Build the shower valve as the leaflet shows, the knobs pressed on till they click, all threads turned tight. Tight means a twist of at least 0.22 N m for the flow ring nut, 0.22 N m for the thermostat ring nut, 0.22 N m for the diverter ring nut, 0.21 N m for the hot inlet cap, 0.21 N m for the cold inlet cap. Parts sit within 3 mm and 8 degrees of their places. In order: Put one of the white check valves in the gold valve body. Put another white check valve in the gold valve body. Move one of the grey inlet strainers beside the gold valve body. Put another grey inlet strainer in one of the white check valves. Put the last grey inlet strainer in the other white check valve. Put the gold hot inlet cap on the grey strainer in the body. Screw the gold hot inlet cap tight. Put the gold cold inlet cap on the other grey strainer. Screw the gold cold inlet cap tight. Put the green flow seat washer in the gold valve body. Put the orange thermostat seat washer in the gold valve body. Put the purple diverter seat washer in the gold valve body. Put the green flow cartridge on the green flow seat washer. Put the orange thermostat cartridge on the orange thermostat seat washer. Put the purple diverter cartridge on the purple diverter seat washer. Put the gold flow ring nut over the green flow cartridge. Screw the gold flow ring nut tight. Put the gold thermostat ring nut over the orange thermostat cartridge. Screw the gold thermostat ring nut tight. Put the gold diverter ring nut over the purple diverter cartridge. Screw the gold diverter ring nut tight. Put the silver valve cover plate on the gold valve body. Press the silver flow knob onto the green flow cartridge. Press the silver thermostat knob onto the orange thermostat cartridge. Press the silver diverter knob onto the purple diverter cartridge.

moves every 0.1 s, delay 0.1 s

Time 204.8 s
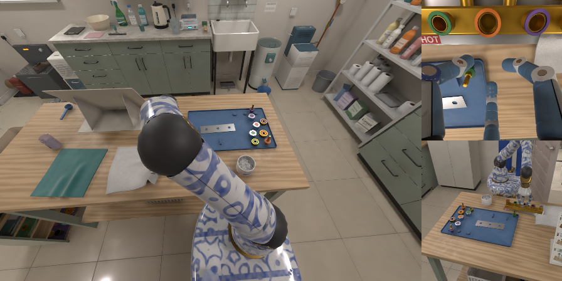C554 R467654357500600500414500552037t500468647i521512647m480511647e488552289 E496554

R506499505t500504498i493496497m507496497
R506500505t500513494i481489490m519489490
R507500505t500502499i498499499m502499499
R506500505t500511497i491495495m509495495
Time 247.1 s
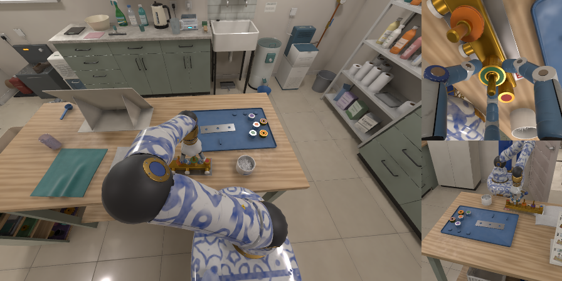C554 R483661342499600495593502538035t500477645i521513646m477515646e474561273 E496554

R500501501500556500500t499505498i490496496m512490494e486517493
R501501500500555501500t499506498i489496496m513489494
R501501500500555500500i487495495m514489494e486518491
R500500500500556500500t499507498i486495495m514488494
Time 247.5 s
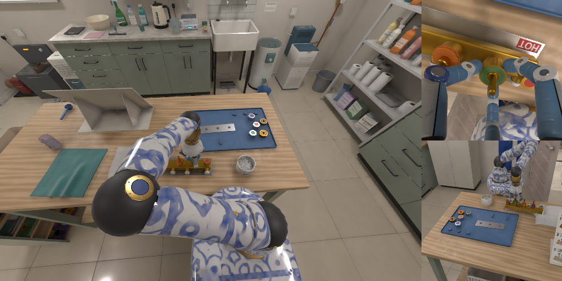C554 R484661342496600497593503464034t500477645i522513646m478515646e470566270 E496554

R500501500500556500500m512490495
R500501500500556500500t499505498i487495495e488521491
R500501500500552500500t500503499i489496496m509493496
R500501499500532500500t500501500i492498497m506494497
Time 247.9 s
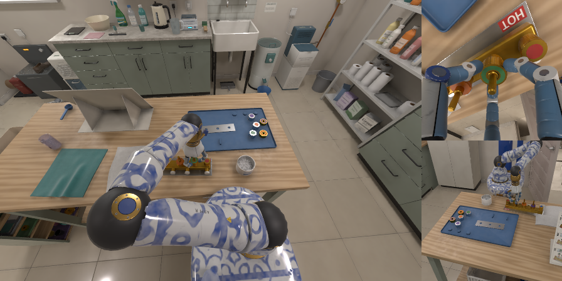C554 R484661342495600502524503403034t500478645i523514646m478514646e463577265 E496554

R500501500t500499500i493499498m505495498
Rm504496498
Ri494499498
hold
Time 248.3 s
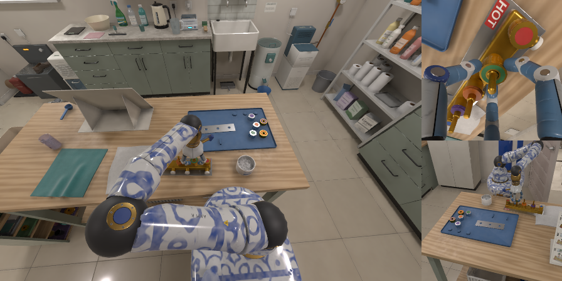C554 R484661342495600503505503400035t500476646i523514647m478513645e463578265 E496554

Ri498499500m501499500
R500501500500499500500t500499500i501500500m499501500
R500501500500498500500i501501500
R501501500500494499500t500498500i501501500m498501500
R501498500500475498500t500497500i501501500m497502500e503494502
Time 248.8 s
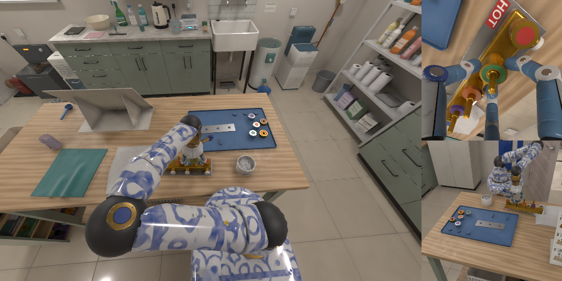C554 R484661342495600503508503400038t500475646i525515647m477514646e463578265 E496554

R500496500501456498500t500496500i503502500m496502500
R500496500501448498500t500495500i502501500
R500496499500446497500i502501500m498501501e511483503
R500498499500446497500t500497501i501500500m498501501e510485504
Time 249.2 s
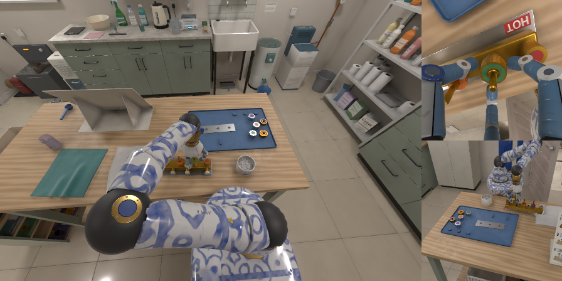C554 R484660342497600501568503426046t500470646i528517647m474516646e466572266 E496554

R499501500500446498500
R500501500500446499500
R500500500500447500500e515481506
R500499499500447500500
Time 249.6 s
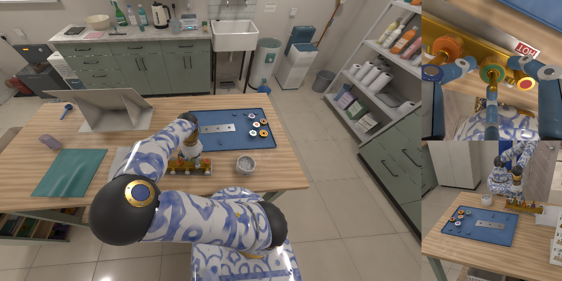C554 R484660342500600500600500501049t500468647i528517647m472516646e472564268 E496554

R500499500500446500500
R501499500500446500500e518482509
R501499500500447500500
R500500500500447500500
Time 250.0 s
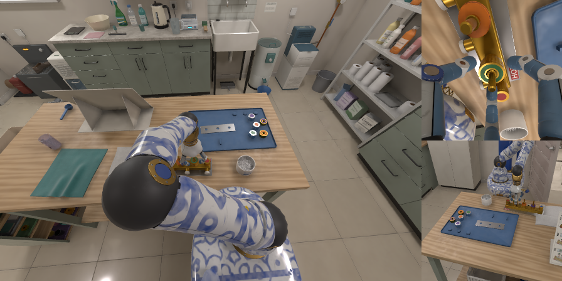C554 R484660342500600500559500581049t500468647i528517647m472516647e482554273 E496554

R500500500500446500500e519485511
R500499500500446500500
R500499499500446500500
R500500500500447500500e517490510
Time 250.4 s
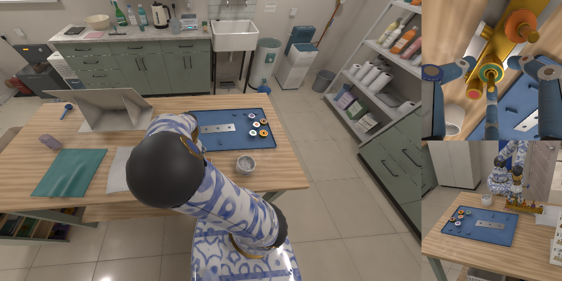C554 R484660342500600500489500599049t500468647i528517647m472516647e489549277 E496554

R500500500500447500500
R500499500500446500500
R500500500500446500500e514493509
R500503500500447500500
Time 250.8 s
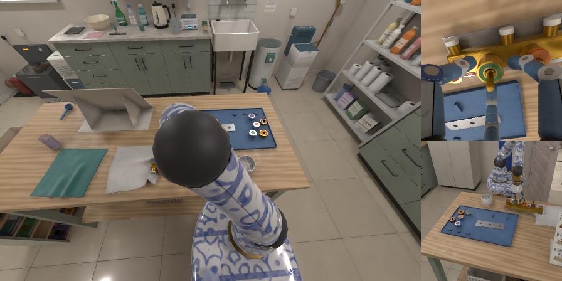C554 R484660342500600500413500550049t500468647i528517647m472516647e498543282 E496554

R500505499500447500500
R501506500500447500500
R501506500500450500500e505499509
R499503500500469500500e502500504
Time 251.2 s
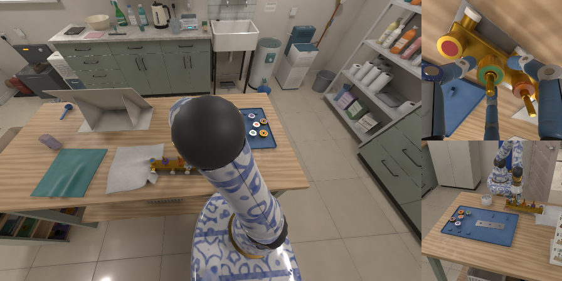C554 R484663342500600500404500472049t500468647i528517647m472516647e502542287 E496554

R499501500500490500500
hold
hold
R500500500500501500500t500503500i497498500m502498500
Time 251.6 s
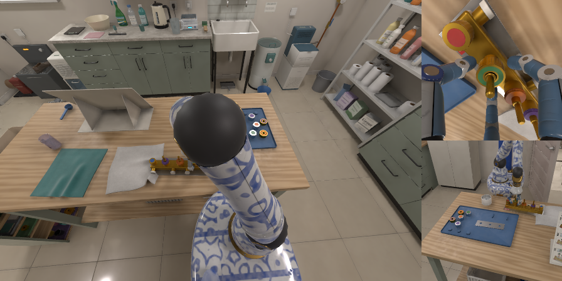C554 R484663342500600500407500463049t500468647i528517647m472516647e503542288 E496554

R500500500500502500500t500505500i495497500m504497500
R500499500500502500500t500505500
R501499500500502500500t500501500i498499500m501499500
R501500500500502500500t500509497i490494496m510494496
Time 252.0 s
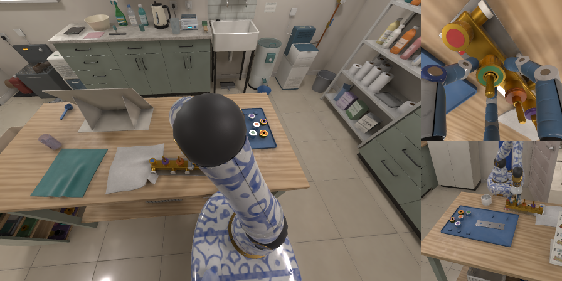C554 R484663342500600500406500466040t500471647i524514647m476514646e503542288 E496554

R500500499500502500500t500517493i480488490m520489491
R499500500500502500500t500519492i478487488m521488489
R500499500500504500500t500517493i481489490m517490491
R500499500500514500500t500513495i485491493m512493494
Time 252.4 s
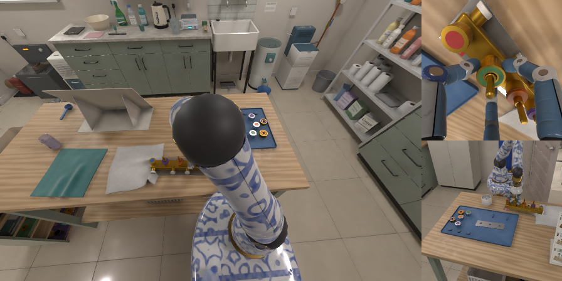C554 R484663342500600500405500470033t500474646i521512646m480511645e502542287 E496554

R500499500500527500500t500509497i490494496m508495497
R500499499500541500500m507496497
R500500499500552500500e485505490
R500500499500556500500t500510496m509495496
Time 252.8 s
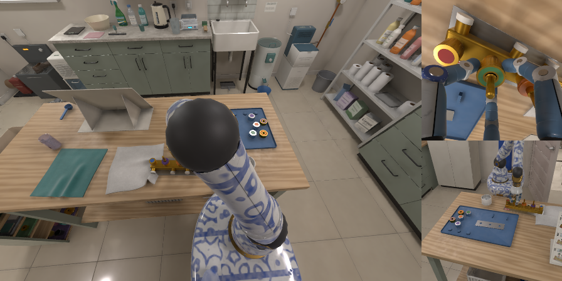C554 R484663342500600500404500529034t500474646i521513646m479512645e498544285 E496554

R499500499500557500500t500510496i489493495m510494496
R499500500500557500500e482509489
R499500500500556500500i490492495
R499500499500556500500e480512488
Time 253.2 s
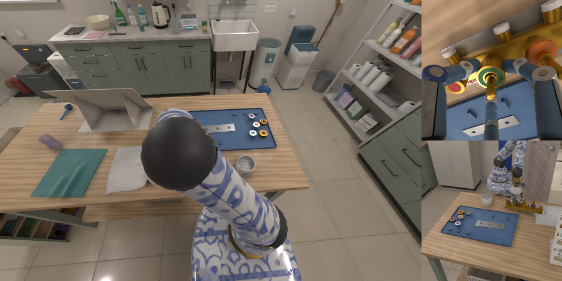C554 R484663342500600500451500587034t500474646i520513646m478512646e492547281 E496554

R499500499500557500500
R499500499500557500500e480515487
R499500500500556500500i492492496
R499500500500556500500e480517489
